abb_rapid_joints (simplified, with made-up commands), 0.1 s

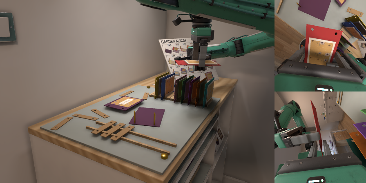R joints 70 29 -86 105 -18 50 -1, 401 98 204, -58 81 1, 0 0 -100, 21. L joints 107 45 -94 131 104 -88 -60, 409 152 210, 0 -1 -100, 57 -82 1, 104. Torso joints 640. Base. Camera 94 936 335, 59 -76 -29, -79 -61 0
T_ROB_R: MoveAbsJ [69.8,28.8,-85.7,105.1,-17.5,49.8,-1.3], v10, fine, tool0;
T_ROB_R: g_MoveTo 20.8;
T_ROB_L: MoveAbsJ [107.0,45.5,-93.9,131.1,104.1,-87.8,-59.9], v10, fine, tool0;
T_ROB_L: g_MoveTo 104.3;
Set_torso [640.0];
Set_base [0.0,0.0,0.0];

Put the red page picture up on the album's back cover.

T_ROB_R: g_MoveTo 26.0;
T_ROB_L: g_MoveTo 98.4;
Set_base [0.0,-0.2,0.0];
